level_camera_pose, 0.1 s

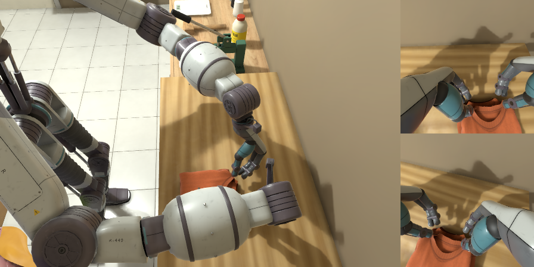R 147 847 370, -56 76 33, 81 59 4, 16, tips 22 40 153, 30 76 154, 6 76 155. L 131 846 484, -40 76 -51, -78 -58 -25, 16, tips 21 -40 153, 30 -76 155, 6 -76 154. Base. Camera 922, 0 80 60, 100 0 0
R537712342444576533581559504016t500500500i500500500m500500500 L533712371460576449422442475016t500500500i500500500m500500500 B500500500

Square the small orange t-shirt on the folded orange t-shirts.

R539712342444576532581558504024t500495500i500506500m500505500 L535711372461576448422443475024t500505500i500495500m500495500
